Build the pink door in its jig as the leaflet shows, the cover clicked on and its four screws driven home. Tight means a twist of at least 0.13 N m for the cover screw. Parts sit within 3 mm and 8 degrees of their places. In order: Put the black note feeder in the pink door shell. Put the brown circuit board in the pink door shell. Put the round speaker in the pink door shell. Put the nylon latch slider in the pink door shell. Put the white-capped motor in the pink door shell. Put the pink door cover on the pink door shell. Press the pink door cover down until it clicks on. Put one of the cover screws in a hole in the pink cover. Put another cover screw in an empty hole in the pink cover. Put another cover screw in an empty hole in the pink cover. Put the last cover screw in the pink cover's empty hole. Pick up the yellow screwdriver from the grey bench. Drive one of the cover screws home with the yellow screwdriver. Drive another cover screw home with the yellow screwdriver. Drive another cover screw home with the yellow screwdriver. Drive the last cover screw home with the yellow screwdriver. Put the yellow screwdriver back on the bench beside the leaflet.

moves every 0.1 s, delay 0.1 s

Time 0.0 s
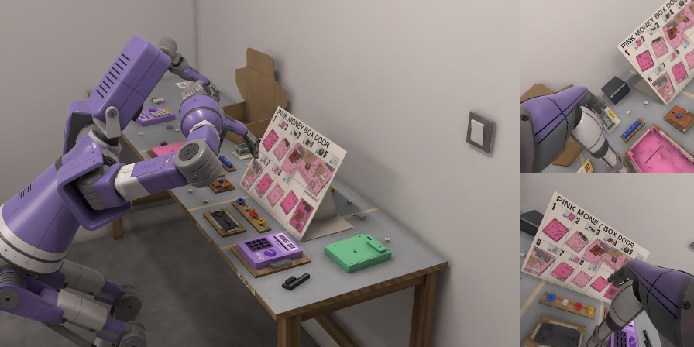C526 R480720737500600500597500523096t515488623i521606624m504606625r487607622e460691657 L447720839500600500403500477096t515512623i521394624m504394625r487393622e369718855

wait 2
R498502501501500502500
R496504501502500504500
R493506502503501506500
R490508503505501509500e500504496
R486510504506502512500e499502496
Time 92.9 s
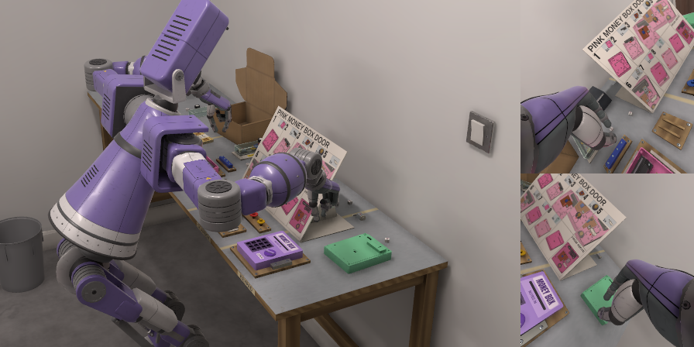C526 R539737675500600500563500578006t515531624i515562625m507543574r490540566e477689599 L465737828500600500400500498004t515467625i516439626m507456574r490460566e366688826

hold
hold
hold
hold
hold
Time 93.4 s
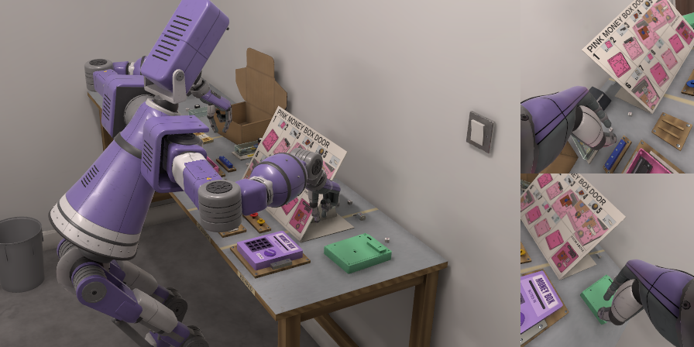C526 R539737675500600500563500578006t515531624i515562625m507543574r490540566e477689599 L465737828500600500400500498004t515467625i516439626m507456574r490460566e366688826

hold
R509504508502502502500t500497500i500503500
R520509517504504505500t500493500i500507500
R532514526505507507500t500494500
R539517532507509508500
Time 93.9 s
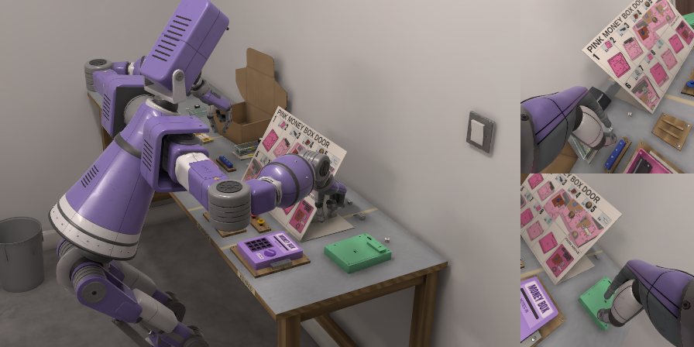C526 R547741681493600505567501574014t515526624i515568625m507543574r490540566e487690603 L465737828500600500400500498004t515467625i516439626m507456574r490460566e366688826

R542518535508509509500
R544520536508510510500
R543519536508510509500
R543520537508510509500e538511540
R540519537508509508500
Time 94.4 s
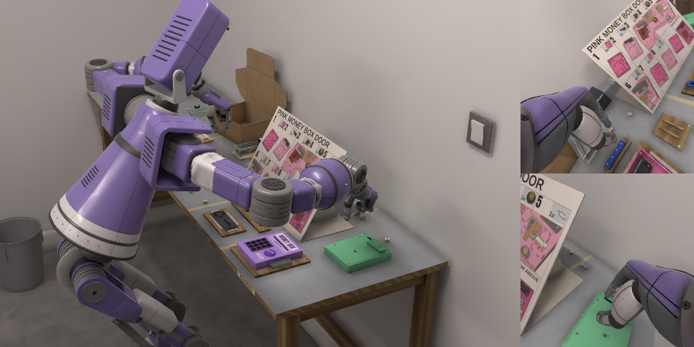C526 R568751701478595522578504562016t515525624i515569625m507543574r490540566e509697622 L465737828500600500400500498004t515467625i516439626m507456574r490460566e366689826

R535517536506508507500
R524516531504506505500
R516514527503504502500
R510512525502502501500
R506511525501502500500
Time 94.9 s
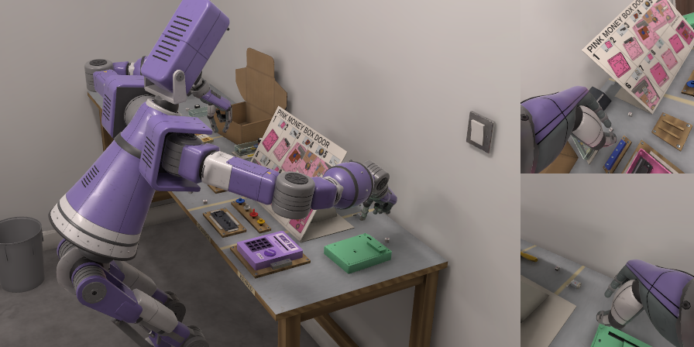C526 R580759717471591531583507555016t515525624i515569625m507543574r490540566e519703639 L465737828500600500400500498004t515467625i516439626m507456574r490460566e366689826

R504511526
R503512526
R502511526500500500500
R501511525
R501511523
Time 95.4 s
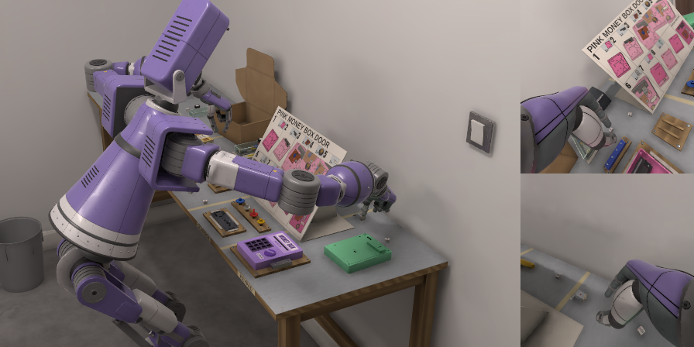C526 R582764731472591531584507554016t515525624i515569625m507543574r490540566e523707650 L465737828500600500400500498004t515467625i516439626m507456574r490460566e366689826

R501509520
R501505512
hold
hold
hold
R497505507500499500500e500499504
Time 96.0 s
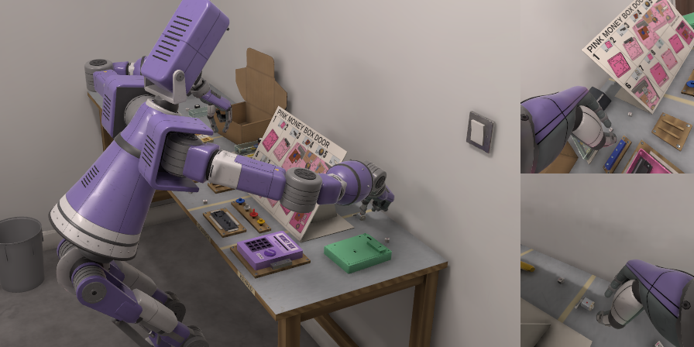C526 R582767737472591531584507554016t515525624i515569625m507543574r490540566e524708655 L465737828500600500400500498004t515467625i516439626m507456574r490460566e366689826

R493510515e501501509
R492513518500499500500e501505512
R493514515500499500500e500507511
R495515511e499507509
R497514506
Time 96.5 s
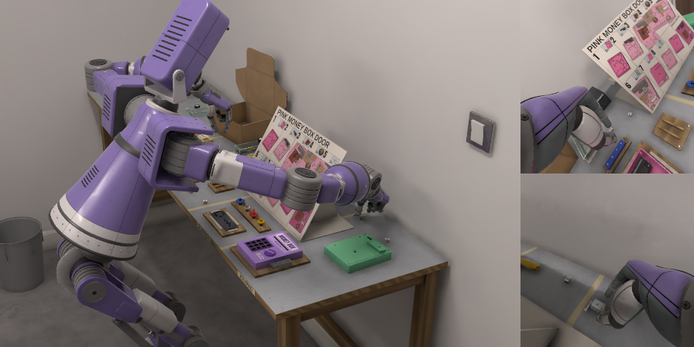C526 R579773744471591531583507556016t515525624i515569625m507543574r490540566e524711661 L465737828500600500400500498004t515467625i516439626m507456574r490460566e366688826

R499509502
hold
R500500500
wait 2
R500502501
R500503501
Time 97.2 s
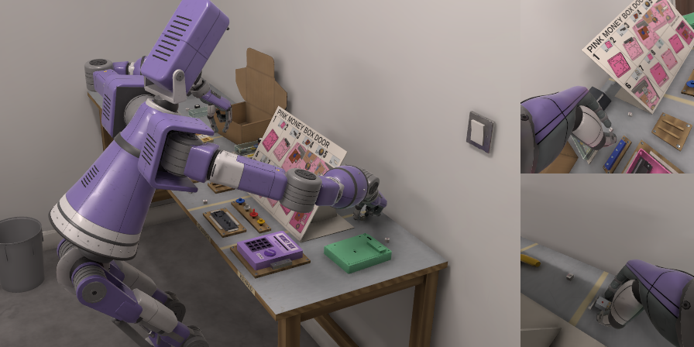C526 R578776745471591531583507556016t515525624i515569625m507543574r490540566e524712662 L465737828500600500400500498004t515467625i516439626m507456574r490460566e366688826

R499504501
R499505500
R500500500
hold
Ri499501500
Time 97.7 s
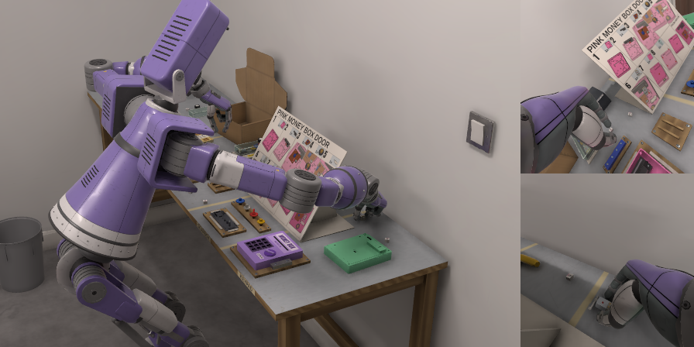C526 R578776745472591531583507556016t515525624i516568625m507543574r490540566e524712662 L465737828500600500400500498004t515467625i516439626m507456574r490460566e366688826

hold
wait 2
R499500500t500505500i500496500
hold
Rt500505500i500496500
Rt500504500i500496500
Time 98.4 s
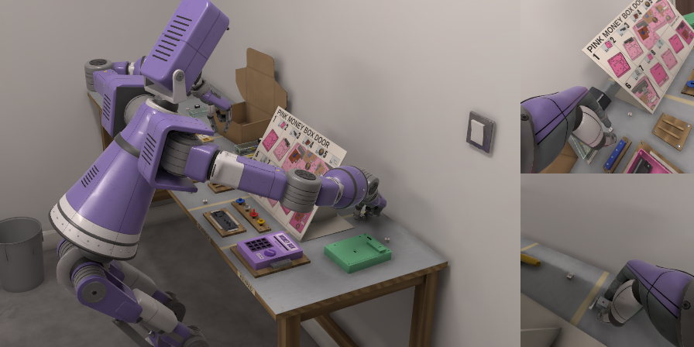C526 R578776745471591531583507556011t515529624i515566625m507543574r490540566e524712662 L465737828500600500400500498004t515467625i516439626m507456574r490460566e366688826

Rt500504500i500496500
Rt500504500i500495500
Rt500503499i500497499
Rt501507498i501493498m500500498r500500498
Rt501510497i502491497m500500497r500500497
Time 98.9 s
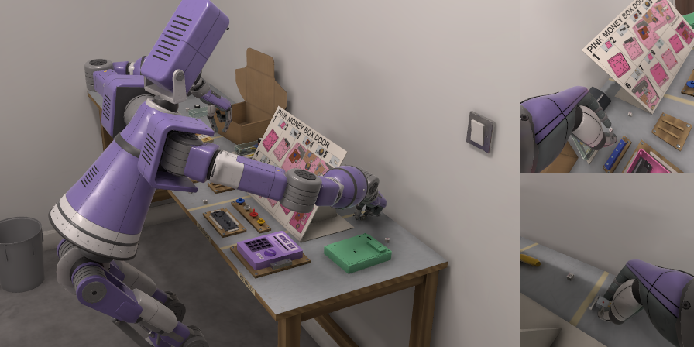C526 R578776745471591531583507556007t515531625i515563625m507543574r490540565e524712662 L465737828500600500400500498004t515467625i516439626m507456574r490460566e366688826

Rm500500497
Rt501510497i502490497m500500497r500500497
Rt501510497m500500497r500500497
Ri501491497m500500497
Rm500500497r500500497
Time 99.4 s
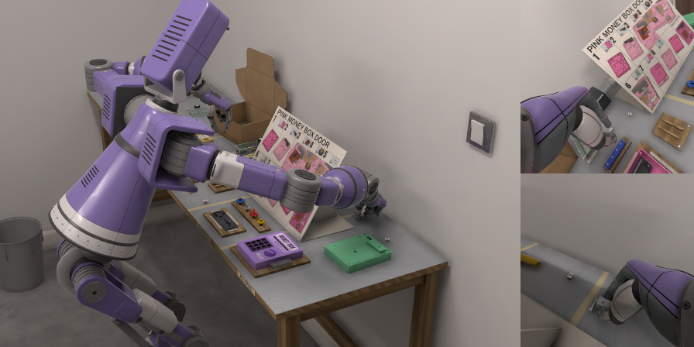C526 R578776745471591531583507556005t515533624i516562625m507543569r490540561e524712662 L465737828500600500400500498004t515467625i516439626m507456574r490460566e366688826

hold
R501499499m500500497r500501497
R502492497
R503485493m500500497
R504482486i501491498m500501498r500501499
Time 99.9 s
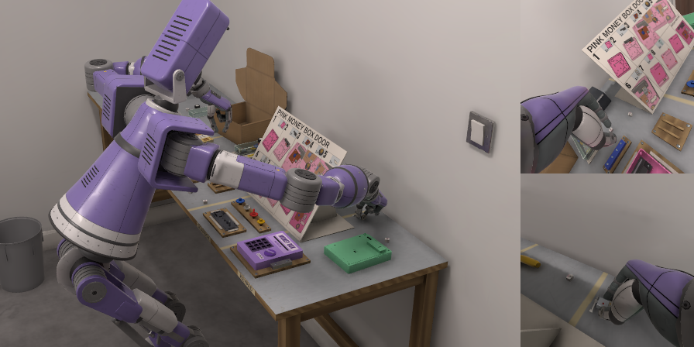C526 R579774744471591531583507556005t515533624i516562625m507544565r490541557e524712661 L465737828500600500400500498004t515467625i516439626m507456574r490460566e366688826

R505482477
R506482465500499500500
R507481455
R507481449e491489465
R506479446e489487464
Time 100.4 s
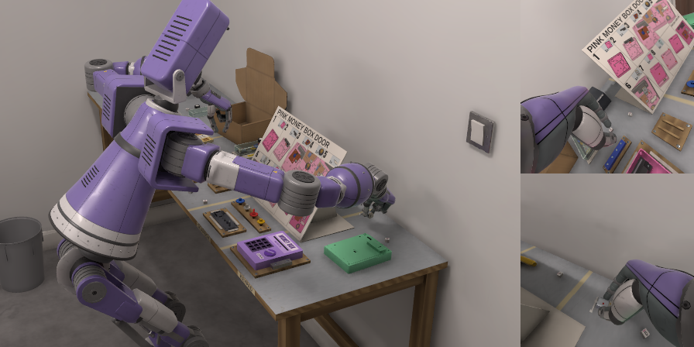C526 R582763724472591531582507556005t515533624i516562625m507544564r490542556e522706646 L465738828500600500400500498004t515467625i516439626m507456574r490460566e366689826

R499479447
R489479449500498500500
R476482455500497500500
R465484462500497501500
R457485466500496501500
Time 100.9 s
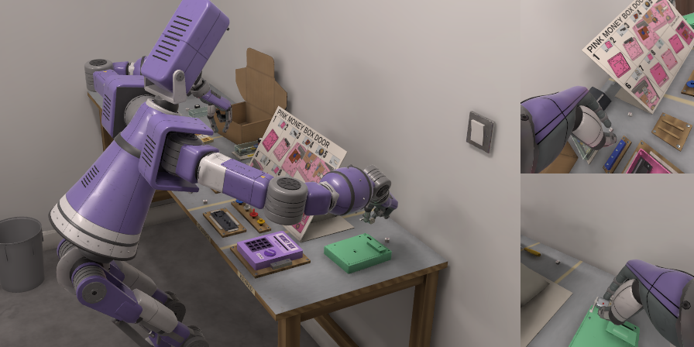C526 R573753699471591530581506559005t515533624i516562625m507544564r490542556e510700624 L465737828500600500400500498004t515467625i516439626m507456574r490460566e366689826

R454486469500495501500
R453486469500495501500
R454486470500496501500
R456487471500496501500
R458488473500496501500
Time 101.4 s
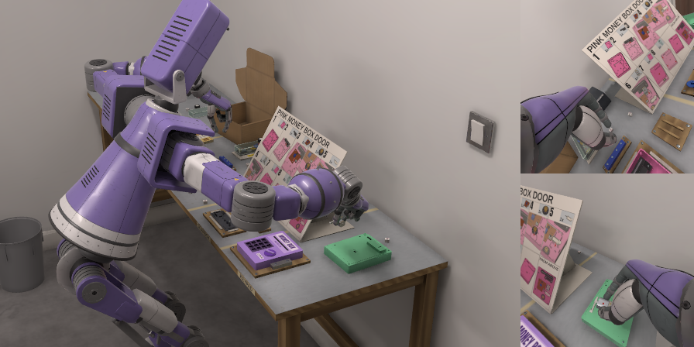C526 R549745682469591528576506564005t515533624i516562625m507544564r490542556e490692605 L465737828500600500400500498004t515467625i516439626m507456574r490460566e366689826

R468491479501497501500
R478494486501498501500
R489497493
hold
hold
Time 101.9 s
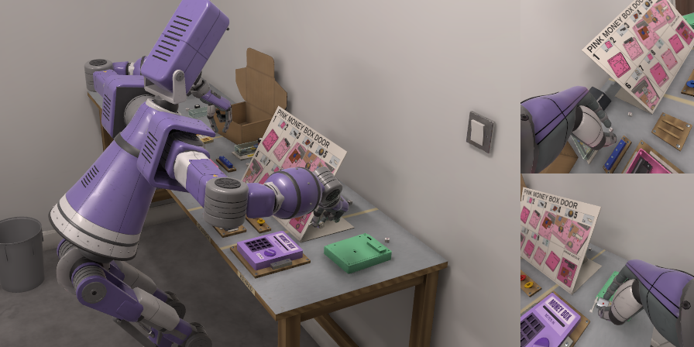C526 R539742676468591527574506567005t515533624i516562625m507544564r490542556e480687600 L465737828500600500400500498004t515467625i516439626m507456574r490460566e366689826

hold
hold
hold
Rt502509498m500501499r500501499 B499502500
B497506500
B494511500
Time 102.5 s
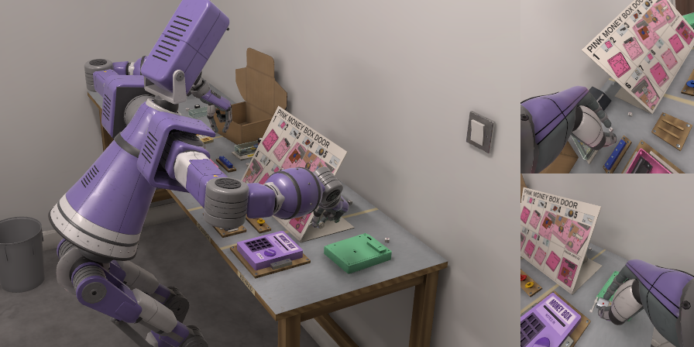C526 R539743676467590527574507567005t515533624i516562625m507545563r490543556e480687600 L464737828500600500400500498004t515467625i516439626m507456574r490460566e366689826

B491516500
B489520500
B488523500
B486526500
B484530500
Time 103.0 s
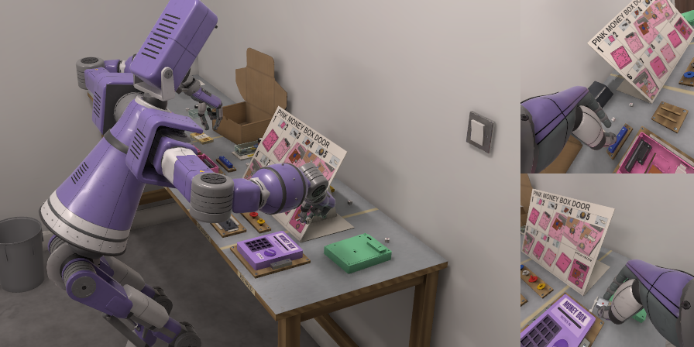C526 R530743682467590527574507567006t516533624i516562625m507545563r490543555e472687606 L455737834500600500400500498004t515467625i516439626m507456574r490460566e358689831

B482533500
B481535500
B480536500
B480537500
B479539500
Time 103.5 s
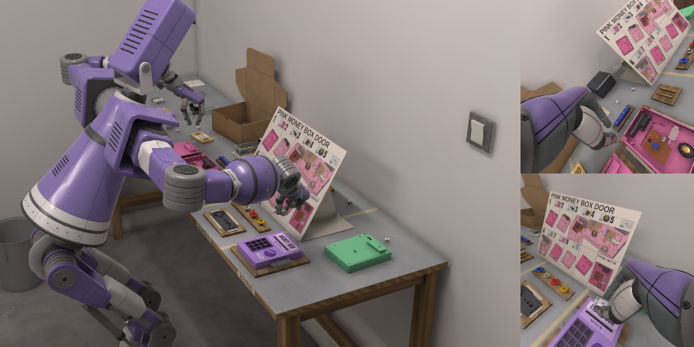C526 R511743695467590527574507567006t516533624i516562625m507545563r490543555e452687620 L437737847500600500400500498004t515467625i516439626m507456574r490460566e338689845

B479539500
B479538500
B480537500
B481536500
B482534500
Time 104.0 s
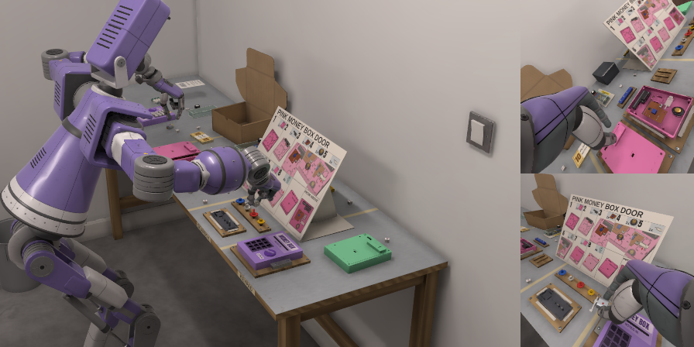C526 R492742709467590527574507567006t516533624i516562625m507545563r490543555e433687634 L418737861500600500400500498004t515467625i516439626m507456574r490460566e319689859

B483531500
B484529500
B486526500
B488522500
B490518500
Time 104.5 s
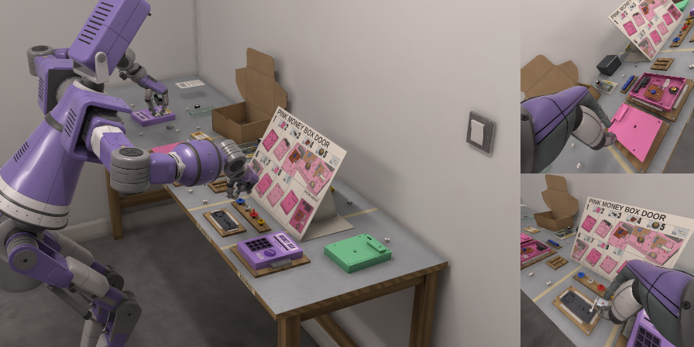C526 R479742718467591527574507567006t516533624i516562625m507545563r490543555e421687642 L405737870500600500400500498004t515467625i516439626m507456574r490460566e308689867

B493514500
B495509500
B497505500
hold
hold
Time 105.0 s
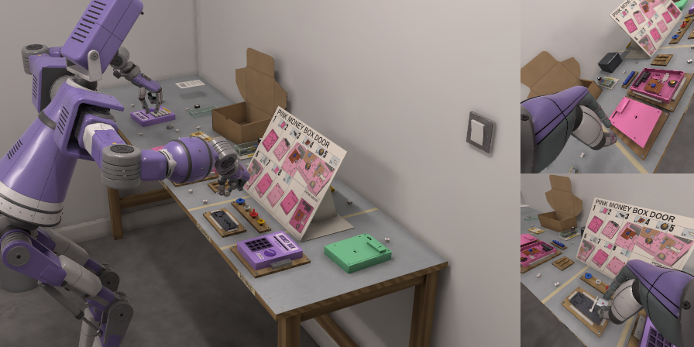C526 R474742722467591527574507567006t516533624i516562625m507545563r490543555e415687646 L400737874500600500400500498004t515467625i516439626m507456574r490460566e301689872

hold
hold
hold
R497502512500495500500
R493505525500490500500
R489509540500485500500
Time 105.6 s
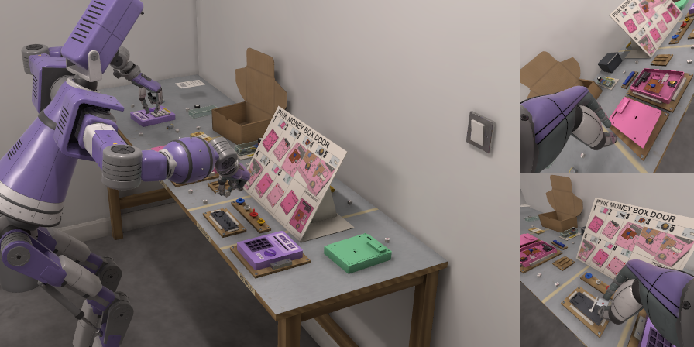C526 R473743725466590526571507570006t516533624i516562625m507545563r490543555e418689648 L400737873500600500400500498004t515467625i516439626m507456574r490460566e301689871

R486511550500481500500
R485511555500479500500
R485511556500479500500
R484512556500479500500
R485511555500479500500e539518542
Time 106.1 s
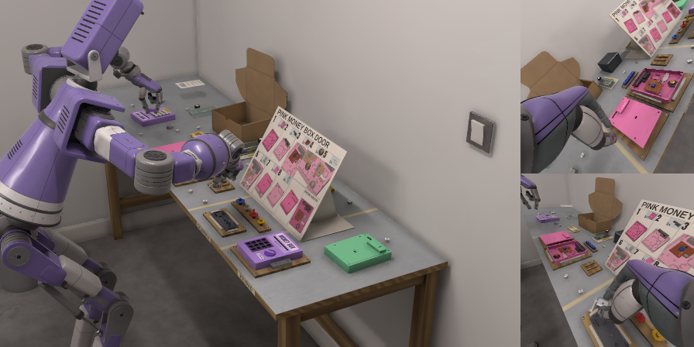C526 R465749751459590512542507590006t516533624i516562625m507545563r490543555e439700662 L400737874500600500400500498004t515467625i516439626m507456574r490460566e301689872

R484511556500479500500
R485511555500479499500
R484512555500479500500
R483512556500479500500
R484511556501479500500e519511564
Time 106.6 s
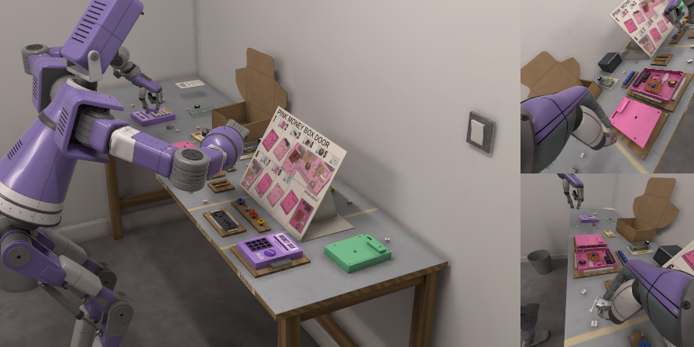C526 R457755780457590495504508600006t516533624i516562625m507545563r490543555e456709692 L400737874500600500400500498004t515467625i516439626m507456574r490460566e301689872

R483511557501478499500
R483511556500479499500
R482512557500479500500
R484511554500480500500
R485510549501481499500e488499569
